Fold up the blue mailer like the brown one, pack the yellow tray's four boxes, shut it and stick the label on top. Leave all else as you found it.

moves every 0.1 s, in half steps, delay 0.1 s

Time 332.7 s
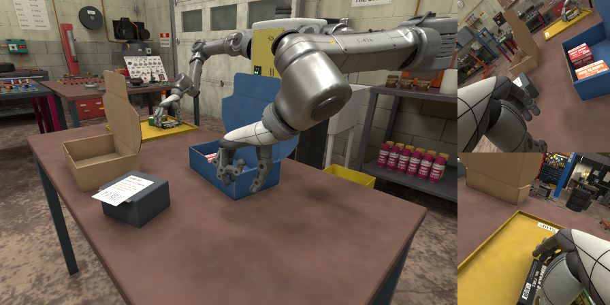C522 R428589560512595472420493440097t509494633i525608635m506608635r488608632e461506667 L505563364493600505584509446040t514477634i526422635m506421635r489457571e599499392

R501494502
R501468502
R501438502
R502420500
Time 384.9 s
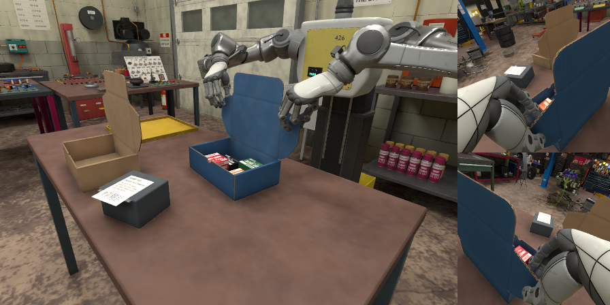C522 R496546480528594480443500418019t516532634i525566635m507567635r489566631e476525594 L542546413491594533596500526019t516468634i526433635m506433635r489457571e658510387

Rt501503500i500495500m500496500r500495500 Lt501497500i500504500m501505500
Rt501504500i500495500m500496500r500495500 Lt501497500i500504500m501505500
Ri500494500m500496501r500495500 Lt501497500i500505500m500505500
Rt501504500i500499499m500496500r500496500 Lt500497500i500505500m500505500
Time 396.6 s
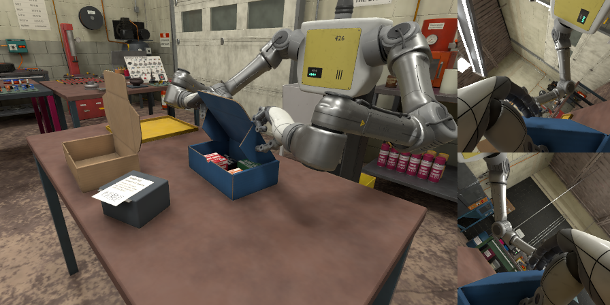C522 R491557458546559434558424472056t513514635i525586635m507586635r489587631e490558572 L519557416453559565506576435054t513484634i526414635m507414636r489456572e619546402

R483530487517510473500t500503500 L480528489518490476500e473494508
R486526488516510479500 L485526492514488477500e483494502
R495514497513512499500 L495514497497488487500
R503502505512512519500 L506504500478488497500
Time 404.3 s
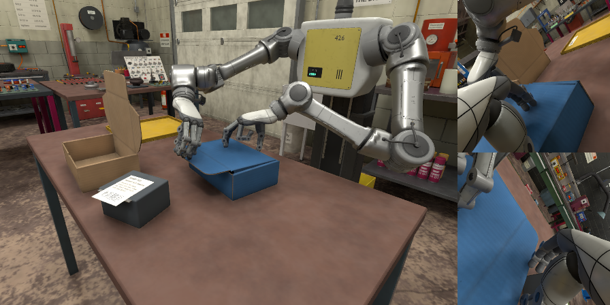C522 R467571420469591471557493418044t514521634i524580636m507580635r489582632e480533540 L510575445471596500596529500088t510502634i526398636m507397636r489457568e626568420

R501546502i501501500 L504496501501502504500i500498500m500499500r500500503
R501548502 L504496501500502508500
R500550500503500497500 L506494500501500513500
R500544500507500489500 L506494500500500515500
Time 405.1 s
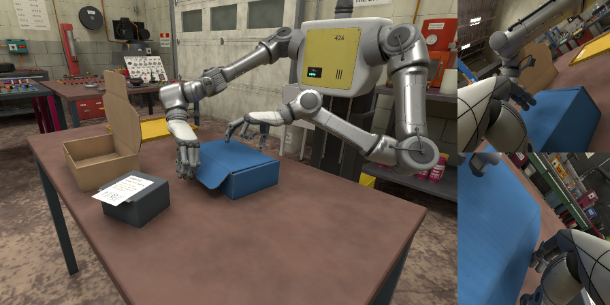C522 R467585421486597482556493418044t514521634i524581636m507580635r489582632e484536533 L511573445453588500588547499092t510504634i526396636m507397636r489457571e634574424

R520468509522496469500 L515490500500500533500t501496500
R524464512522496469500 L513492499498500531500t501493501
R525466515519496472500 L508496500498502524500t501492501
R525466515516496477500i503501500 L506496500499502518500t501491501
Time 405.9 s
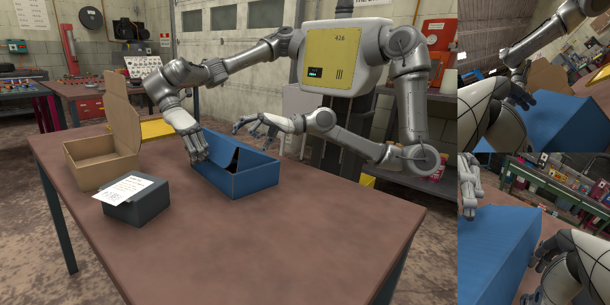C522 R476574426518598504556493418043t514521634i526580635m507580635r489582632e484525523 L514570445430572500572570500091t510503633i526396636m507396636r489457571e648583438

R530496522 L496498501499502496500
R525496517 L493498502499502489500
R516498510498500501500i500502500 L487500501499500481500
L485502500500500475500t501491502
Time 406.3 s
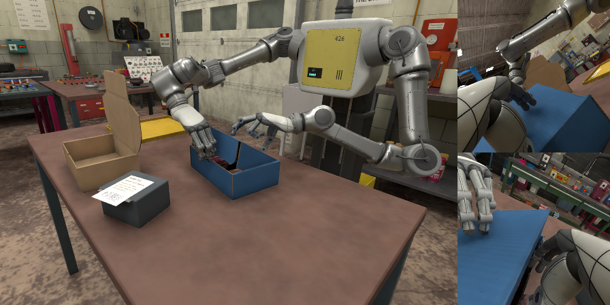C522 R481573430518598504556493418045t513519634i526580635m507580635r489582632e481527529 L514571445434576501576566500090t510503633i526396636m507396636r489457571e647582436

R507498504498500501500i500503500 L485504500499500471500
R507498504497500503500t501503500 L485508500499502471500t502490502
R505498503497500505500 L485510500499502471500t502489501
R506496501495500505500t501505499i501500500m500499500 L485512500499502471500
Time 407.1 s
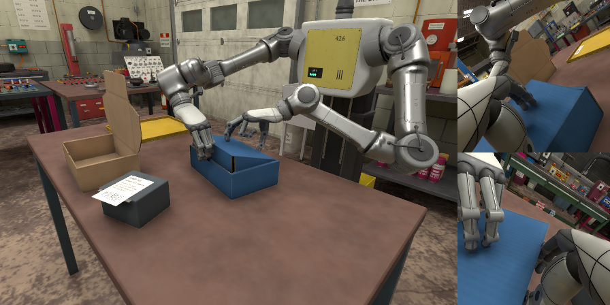C522 R480574429510600499555494417034t515528633i522577635m507579635r489582632e480528533 L511572445463593500593537500089t510501634i526396636m506397633r489457571e631571422

R486458490492498506500t499492501i502505501 L490526499500502475500m501499504
R484442490495498505500i502506501
R496440491497498505500i502504501 Lt501493501m502499505
R516448494499500504500i501500500 Lm502500505
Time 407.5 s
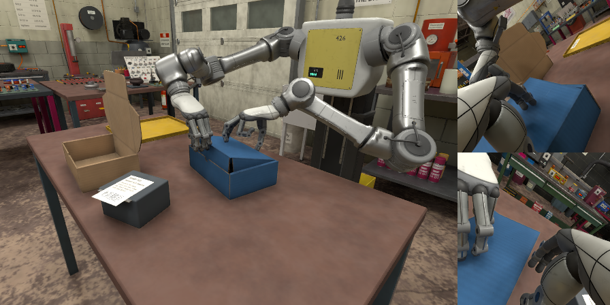C522 R477564427505600496557493418044t514521634i525581636m507581635r489582632e480525532 L511572445469595499595531500087t511498634i526396636m506395633r489457571e625568419

R541464502501500504500i500499500 Lt501495501m502500506
R556482508 Lt500497501m502501506
R555492510502500500500 Lt500498501m502502505
R544496507502500500500 L493532502t500499500
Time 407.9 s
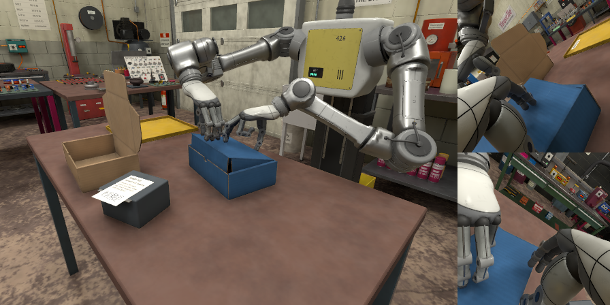C522 R487558427502600496557495418044t514521634i525581636m507581635r489582632e478522533 L511571445468595498595532499086t511497635i526396636m506395636r489457571e626568419

R522498503502500500500
R506500501 Lt500500499
Lt500501500
Lt500501500m502502503
Lt500501500m502502502
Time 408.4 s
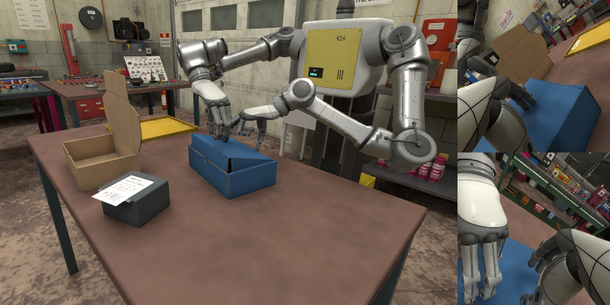C522 R491557428502600497557497418044t514521634i525581636m507581635r489582632e478523534 L510571445468595498595532499087t510499634i526396636m506396636r489457571e626568419

Lt500501500
R496502501 Lt500502499m503502502
R494502500
hold
R496500501 Lt500501500
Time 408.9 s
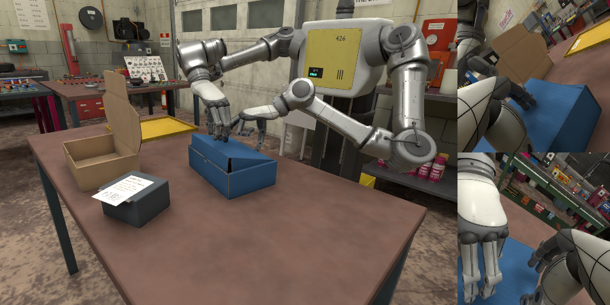C522 R491557428502600497557497418044t514521634i525581636m507581635r489582632e478523534 L510571445468595498595532499089t510501634i526396636m507396635r489457571e625568419

Lm502502503
hold
R498504501 Lt500502500i500498500m502500503
R497512503e500500502
R495524505500502500500e501506504
R493536504500504500500e502514507 Lm502499503
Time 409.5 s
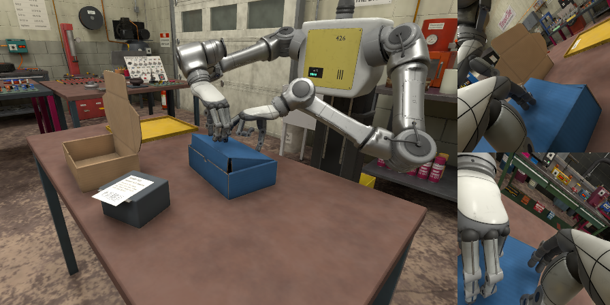C522 R491559428502600497557497418044t514521634i525581636m507581635r489582632e478523534 L510571444468595498595532499092t510503633i526394636m507396635r489457571e625568419

R495544505
R495546505500504500500
R494554507500504498500 L495524505m502499503
R494564507501504496500 L495504505
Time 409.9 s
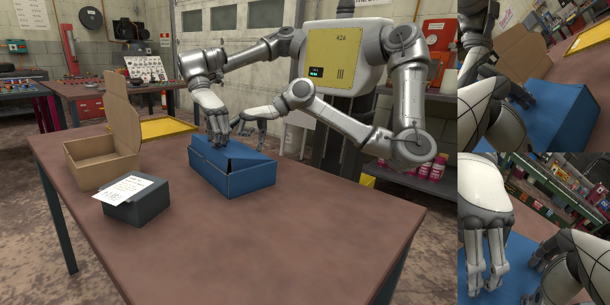C522 R490563428500600496554497416044t514521634i525581636m507581635r489582632e479525535 L511572445469595498595531500093t510504633i526394636m506394636r489457571e625567419

R492572508 L498478500
R493506496500500498500 L493506496500500500500
Rm498497502 Lm499501498
hold
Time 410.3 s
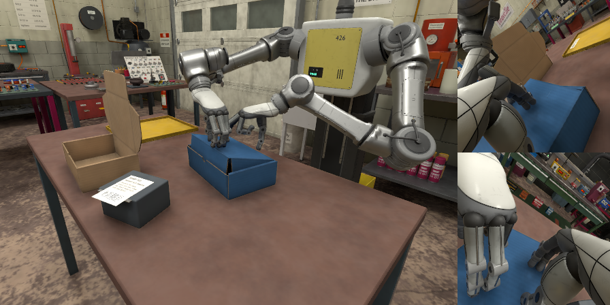C522 R489563428498600497554498416044t514522634i525581636m507582635r489582632e479525535 L510571445469595499595531500094t510504633i526394636m509393637r489457571e624566418

Lm497503498
R500510506
R500508506 Lm498504500
R499500506m500499501 Lm498504500
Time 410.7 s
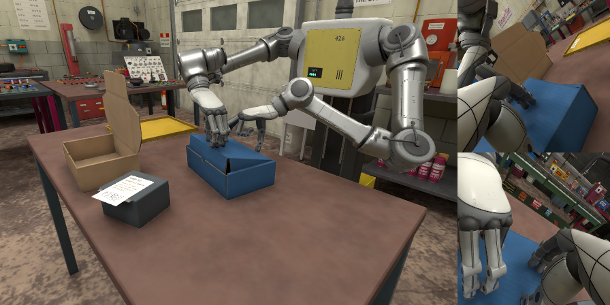C522 R489563427500600496554497416044t514521634i525581636m506581635r489582632e478525535 L510572445470595499595530499094t510504633i526394636m507393635r489457571e625567419

R499490506 L502502500500500500500
R498476508503502497500 L504504501501500504500
R498464508 L504504501501502511500m499504501
R499464506m500501500 L506504501501502513500
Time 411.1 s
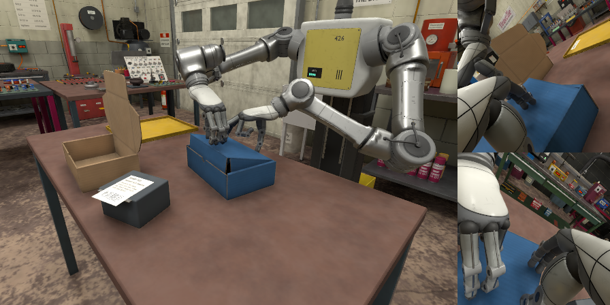C522 R488560428501600497553497415044t514521634i525581636m506580636r489582632e478524536 L510572445467594499594533499094t510504633i526394636m506394634r489457571e626568419

R501474504500500498500m501501499 L506504501501502513500
R501486504 L506504501501502513500
R501494502 L504502501501504513500m501498500
L503502503500504515500
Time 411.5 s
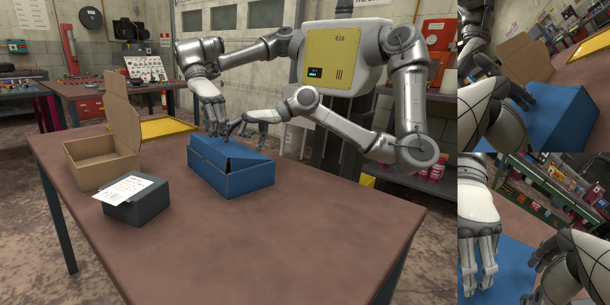C522 R488556429502600497553496415044t514521634i525581636m507580635r489582632e477522536 L510573445459591501591541497092t510504633i526394636m506397635r489457571e631571422

L503502503501502513500
R501500502 L503502503502502509500
Lm500499500
L502500500500500500500
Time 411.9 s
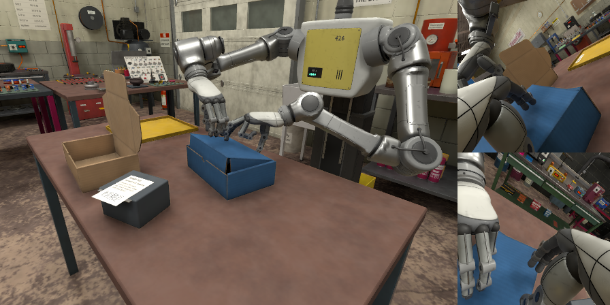C522 R488555429502600497553496415044t514521634i525581636m507581635r489582632e477522536 L510573445452588502588548496093t510504633i526394636m507395635r489457571e636574424

hold
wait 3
R504498501 L501500502
R506496501 L501500504
hold
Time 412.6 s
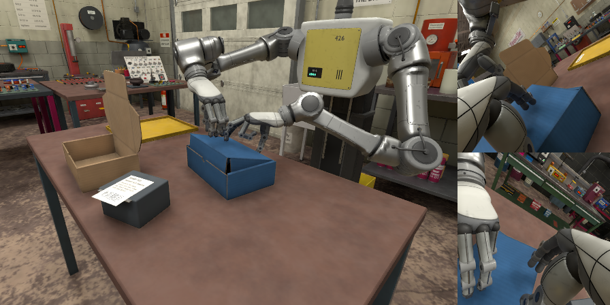C522 R488556429502600497553496415044t514521634i525581636m507581635r489582632e477522536 L511573445452588502588548496093t510504633i526394636m507395635r489457571e636574424

R503498503
hold
hold
R488502497498502493500
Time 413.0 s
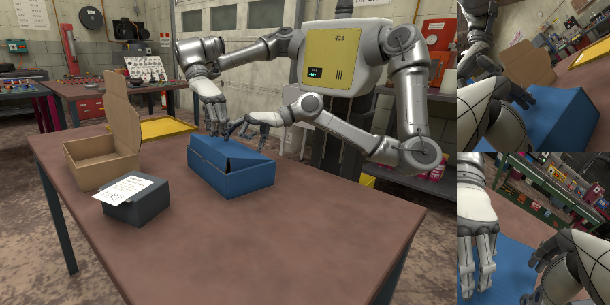C522 R489555429502600497553496415044t514521634i525581636m507581635r489582632e477522536 L510573445452588502588548496093t510504633i526394636m507395635r489457571e636574424

R473506493493504486500
R458512487491504477500
R450514485490504475500
R450522485490504475500 L500498500
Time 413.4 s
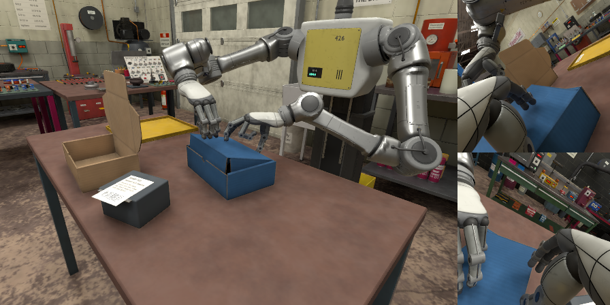C522 R483557427514599493550486415044t514521634i525581636m507581635r489582632e478524536 L511573445452588502588548496093t510504633i526394636m507395635r489457571e636574424

R458530487491504477500 L500496500
R475542494495504486500 L500496500
R490548499
R501544502 L500498500
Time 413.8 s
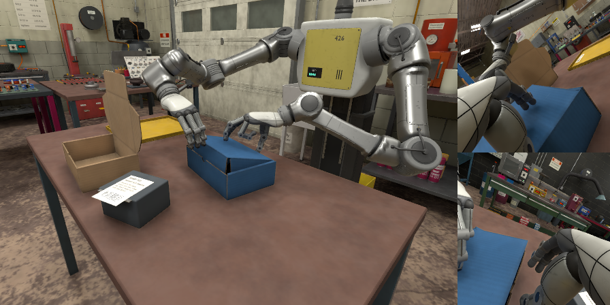C522 R475565424527595487545476414044t514521634i525581636m507581635r489582632e481527531 L510573445452588502588548496093t510504633i526394636m507395635r489457571e635574424

R503534503 L498496500
R503520503
hold
hold
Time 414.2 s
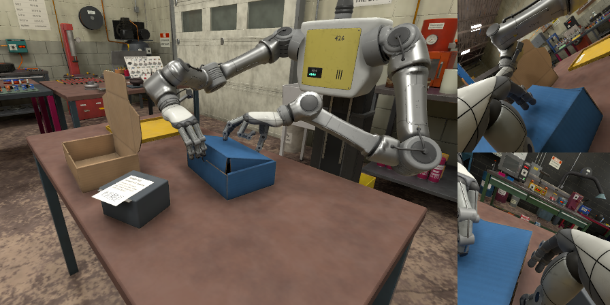C522 R476571424527595487545476414044t514521634i525581636m507581635r489582632e482531531 L510573445452588502588548496093t510504633i526394636m507395635r489457571e635573424

hold
hold
R507496506
R512494509
R515494512e496500509
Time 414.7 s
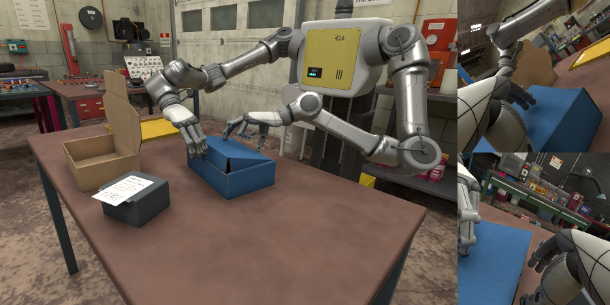C522 R476571425527596487545476414044t514521634i525581636m507581635r489582632e482531532 L510573445452588502588548496093t510504633i526394636m507395635r489457571e635573424

R516496510e496498507
R511494507498498500500
R507490504
R505486503
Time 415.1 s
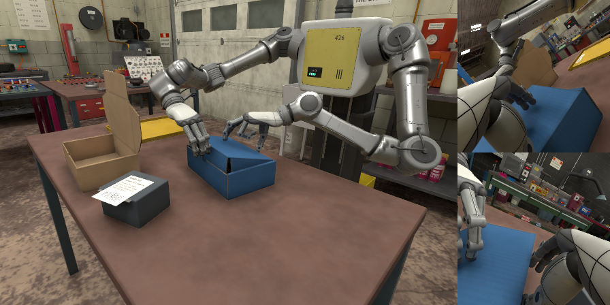C522 R478570426527595487546475415044t514521634i525581636m507581635r489582632e481531535 L510573445452588502588548496093t510504633i526394636m507395635r489457571e635573424

R505484503
R505484503
R503486503i501500499 Lt500499501
R495478497
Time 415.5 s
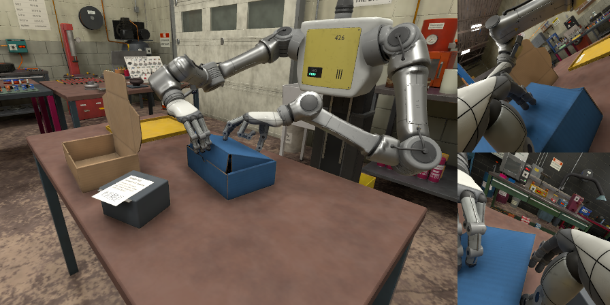C522 R479567427527595487546475415044t514521634i525581636m507581635r489582632e481531535 L510573445452588502588548496094t510504633i526394636m507395635r489457571e635573424

R488468491501500502500 Lt500498501
R494452492505498514500
R507442498508496525500i499500501
R533456508509496529500 Lt500499500m500501500
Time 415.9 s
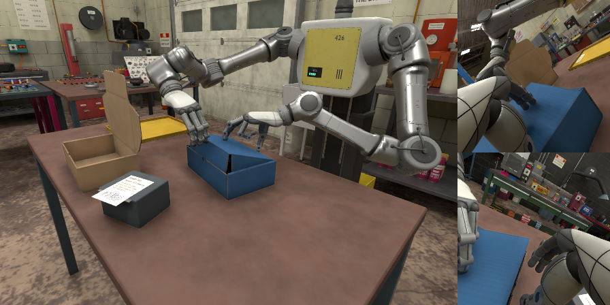C522 R477560425521597489548480415044t514521634i525581635m507581635r489582632e480526533 L510573445453588502588548496094t510504634i526394636m507394635r489457571e635573424

R556484516510496525500 Lt500494501i499503501m500504500r500500499
R560502517507496520500 Lt500493501r500500497
R548506514505496514500 Lt500493501i500503500
R527504509502498507500 Lt500494501i500502500r500500497
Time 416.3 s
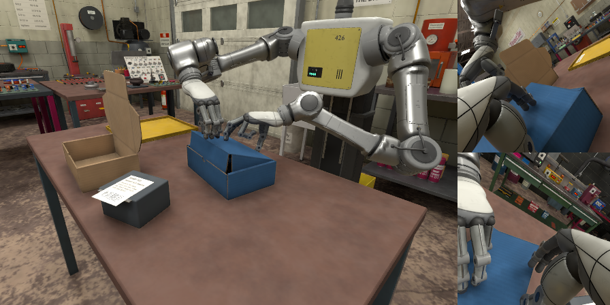C522 R487557428504600496553494415044t514521634i524581636m507581635r489582632e478522536 L510572445452588502588548496090t510503634i525397636m507397635r489457570e635573424

Lt500495501m500502501r500500497
Lt500494500i500501500m500503500r500500497
Lt500496500m500502500r500500497
Lt500497500i500499500m500501500r500499498
R501504502 Lt500498500i500500499m500501500
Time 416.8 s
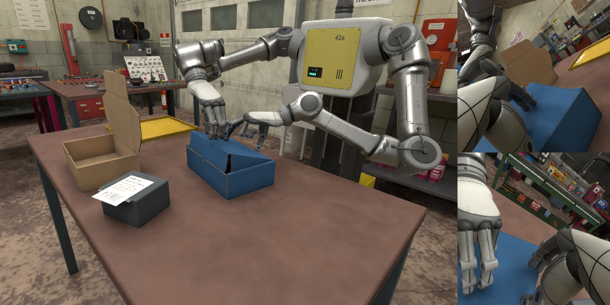C522 R488557429502600496553496415044t514521634i524581636m507581635r489582632e477523536 L510573445452588502588548496086t510500634i525399636m507399635r489457566e635573424

R501510502 Lt500499500r500499501
R501518502502500500500 Lr500500502
R500522502 Lt499500500i500499500m500499500r500500503
R500522500
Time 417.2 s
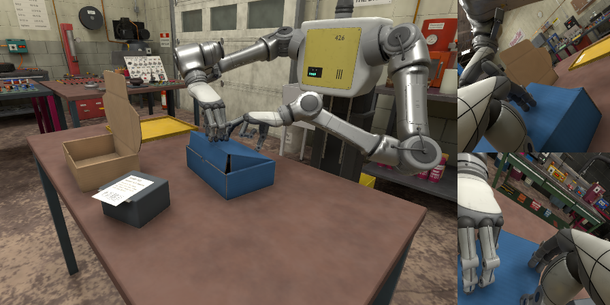C522 R488560429502600497553496415044t514521634i524581636m507581635r489582632e478524536 L510573445452588502588548496086t510501634i525399635m507399635r489456565e635573424

R501522502 Lt500501500i500497500m500497500r500501505
R501520502 Lt500502500i500497500m500496500
R501516502 Lt500503499i500497500
R502508500
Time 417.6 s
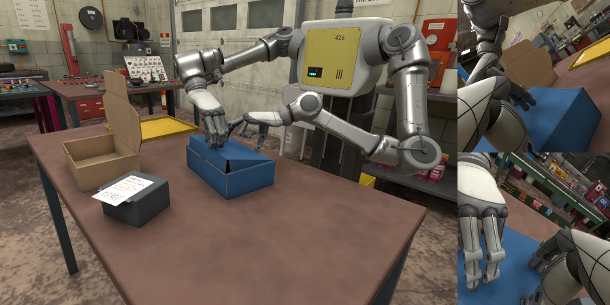C522 R488564429502600497553497415044t514521634i524581636m507581635r489582632e478526536 L510573445452588502588548496090t510502634i525396635m507396635r489457570e635573424

Lt500501500
R502500500
Lt500499500
R501502502 Lt500499500
R501512502
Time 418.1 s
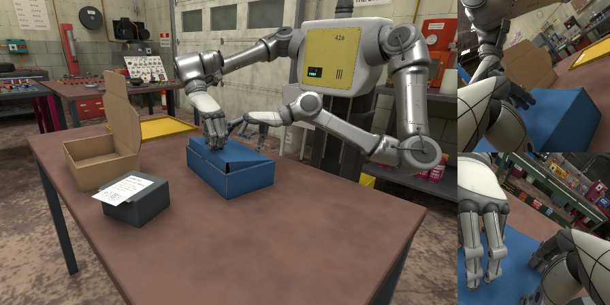C522 R488566429502600498553497415044t514520634i524581636m507581635r489582632e479526536 L510573445452588502588548496093t510504634i525395635m507395635r489457571e635573424

R502524500e503506497
R500530500t500501499
R500530502
R501526502
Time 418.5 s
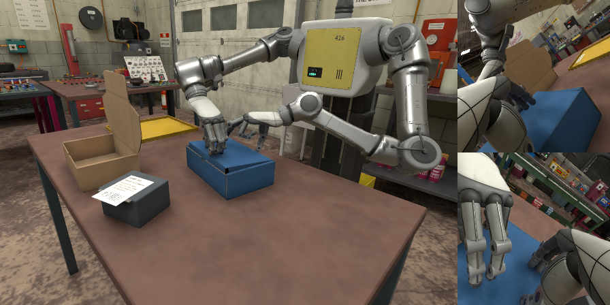C522 R488570429502600498553497415044t514521634i524581636m507581635r489582632e479528536 L510573445452588502588548496093t510503634i525395635m507395635r489457571e635573424

R502518500 L501494502
R502512500 L505476503
R501514502t500501501 L508454502
L514436487
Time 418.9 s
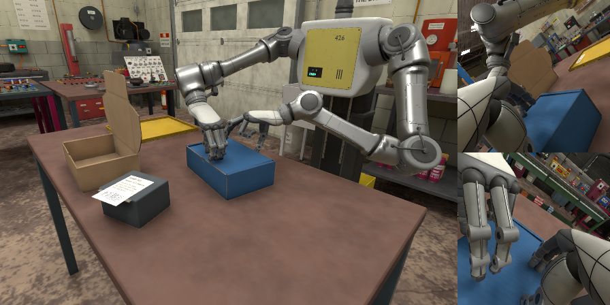C522 R488573429502600498553497415044t514521633i524581636m507581635r489582632e480529536 L510571445452588502588548496093t510503634i525395635m507395635r489457571e634573423

L523430467
R502500500 L533438444
R502482500t500500501 L539454434
R502458500 L537466437
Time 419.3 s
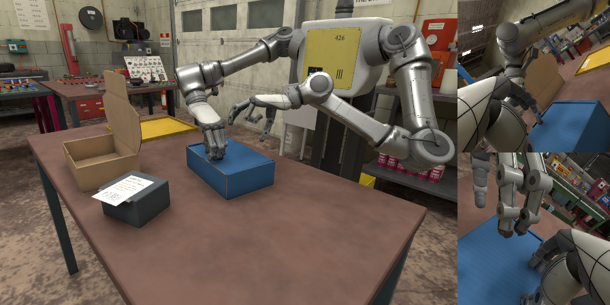C522 R488573429501600498553498415043t514522634i524581636m507581635r489582632e480529536 L515558439452588502588548496093t510503634i525395635m507394635r489457571e636565414

R501438502 L531474452
R503440505 L518484476
R501454502 L506494493
R500474502
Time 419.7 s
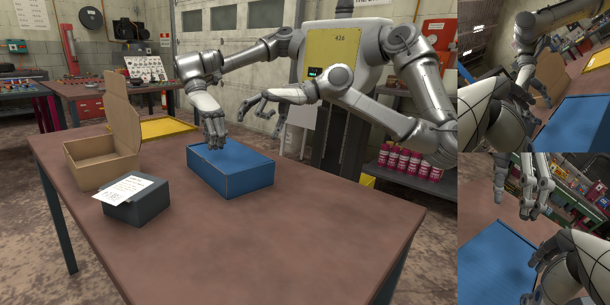C522 R488564429502600497553497415043t514521635i524581636m507581635r489582632e478525536 L521552428452588502588548496093t510503634i525395635m507394635r489457571e644558407

hold
hold
R501498502
hold
L501498502t500501500i499499500m500507499
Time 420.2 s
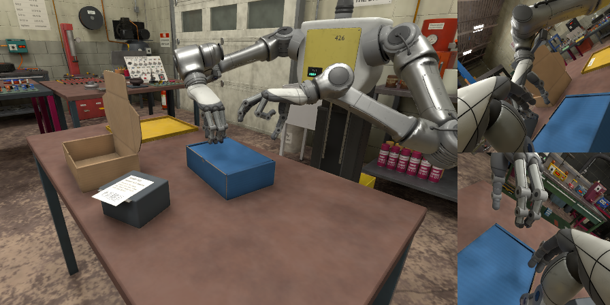C522 R488560429502600497553497415043t514521635i524581636m507581635r489582632e478523536 L520552428452588502588548496093t510503634i525395635m507394635r489457571e644558407

Lt500503500i496497500m499529492
Lt499505500i493495500m499552469
Lt499505499i493495499m500549452
Li495497499m502528459
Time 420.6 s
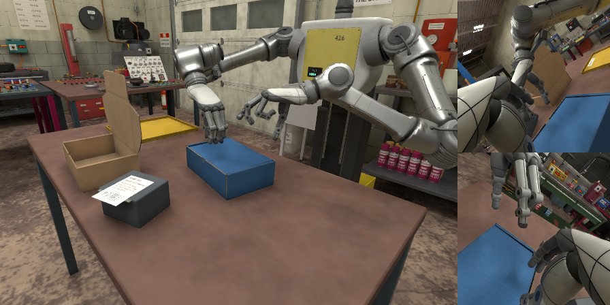C522 R488560428502600497553497415043t514521635i524581636m507581635r489582632e478523536 L520552428452588502588548496078t509508634i520390635m505436617r489457571e644558407

Lm501508478
Lt500501500m500502492
Lt500501500m500500494
hold
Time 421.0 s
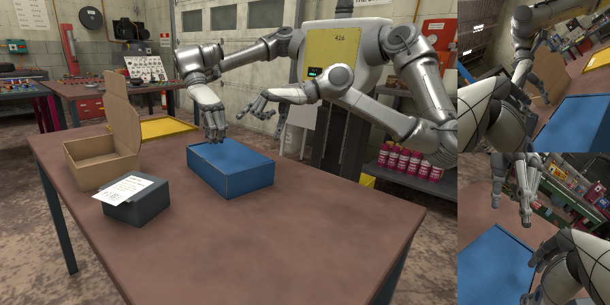C522 R488560428502600497553497415043t514521635i524581636m507581635r489582632e478523536 L520552428452588502588548496073t509510633i517388634m506453584r489457571e644558407

hold
hold
R526496513500498500500t501503500i500497500m500498501r500497500 Lt501495501i500506501
R555496526500496500500t501506500i500494500m500495501r500494500 Lt501492501i499509501
R582496541502494500500t501506500i500494500m500495500 Lt502489501i500512501
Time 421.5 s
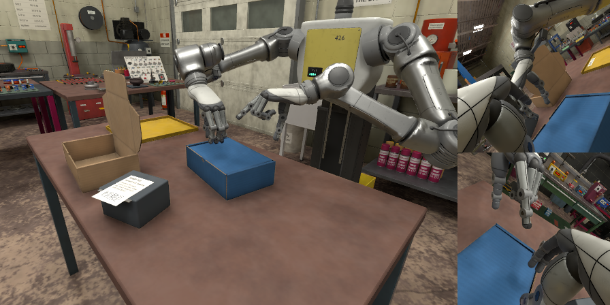C522 R490560429502600497554497416042t514522635i524580636m507580635r489581632e477524537 L520553428452588502588548496072t509509633i517389635m507452580r489457571e644558407

R597494547502494499500t501506500i500494500m500494500r500494500 Lt502489500i500511500
R605494549505494497500t501505500i501494500m500494500r500494500 Lt502489500i500509500
R615490550502490499500t501505500i502495500m500494500r500494500 Lt502490500i497497499
R622490549502488500500t501505500i502497501m500494500r500494500 Lt502490500i498489501
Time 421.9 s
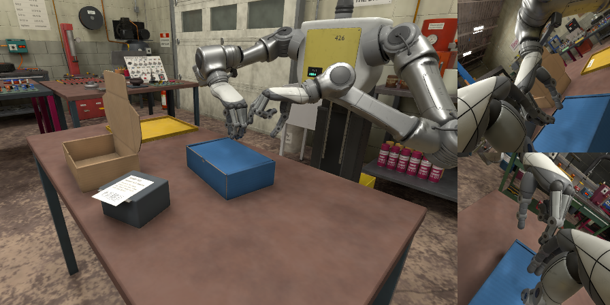C522 R507560438503600500555498417025t515529635i522567635m507573636r489573632e477527543 L522552428452588502587548496040t511495634i518427634m507452580r489457571e645558407

R629488551500484500500t501505500i500495500m502495500r500494500 Lt502489500i497482503
R640486552497480503500t501505500i500494500m502498501r500494500 Lt502490500i496473508
R611492549500484506500t501505500i500493500m500495500r500495500 Lt502490500i499498501
R590496543t501505500i500494500m500495500r500494500 Lt501490500i499504500
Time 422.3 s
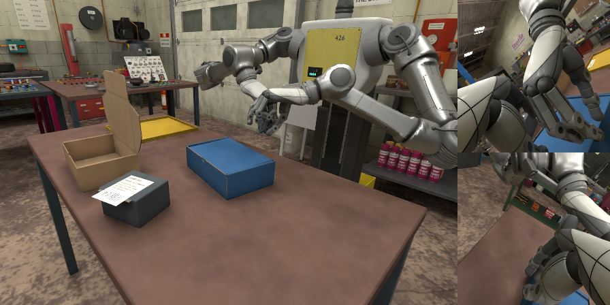C522 R530559448505600502559498419013t516535635i524564636m506564636r489565632e478531544 L521552428451587502587549496030t513483634i517421635m507452580r489457571e644558407

R568496532502492500500t501505500i500493500m500495500r500494500 Li499505500
R541496519t501505500i500495499m500495500r500495500 Li500505500
Rt501505500m500495500r500496500 Lt501497500
R501498502t501505500 Lt500497500
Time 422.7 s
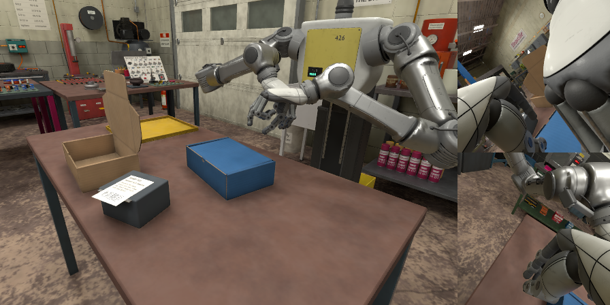C522 R545558455504600503563500423000t517541635i525556636m506558636r489558632e480533541 L520552428452588502588548496018t515473634i516426636m507453580r489457571e644558407

Rt501509497i499495498m500498498 Li500504499
Rt502522491i497488495m500494497 Lt500490498i501511497m500500498r500499498
Rt503524489i497486494m500493496 Lt500499500i499500500m500500501r499500500
Rt501516493i498490496m500496498 Lt500496499i500503499m500501500r500500499
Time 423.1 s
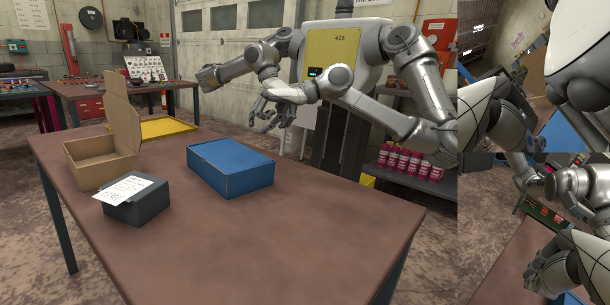C522 R545558455504600503564500423000t518546634i525555635m506554634r489556632e480533541 L520552428452588502588548496011t515470634i517432635m507453580r489457571e644558407

Rt501505498i499495498m500499500 Lt499504501i499494502m500500501r500500501 B503501495
Rt500499500i499498500m500501501 B511502483
Lr500500501 B522504466
Rt500501499i500498499 Li500498500 B533505451
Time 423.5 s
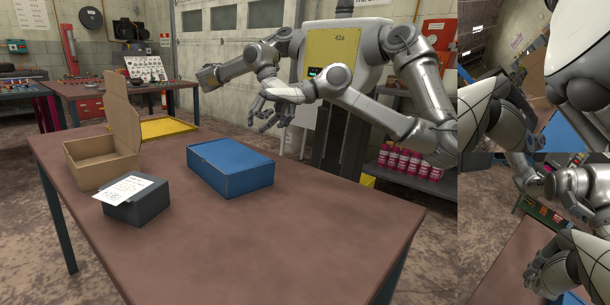C522 R543558455504600503562500422000t518546634i525556636m507554635r489556632e479533543 L518552429452588503588548494011t515469634i516431635m507453580r489456571e640558405

B541506439
B545506432
B546507430
B544506433
